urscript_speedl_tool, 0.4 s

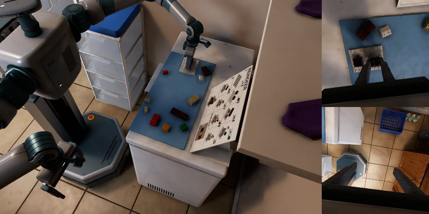R -308 844 252, 0 100 0, -34 0 -94, 128. L 179 1026 973, 0 100 0, -31 0 -95, 30. Base. Camera 1927, 1 84 55, 100 -1 0

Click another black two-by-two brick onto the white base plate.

speedl(in_tool([0.000, 0.000, 0.000, 0.00, 0.00, 0.00]), a=5) # right
rq_move(0) # right
speedl(in_tool([0.001, 0.001, 0.022, 0.00, 0.00, 0.00]), a=5) # left
rq_move(255) # left
set_base([0.000, 0.000, 0.000])
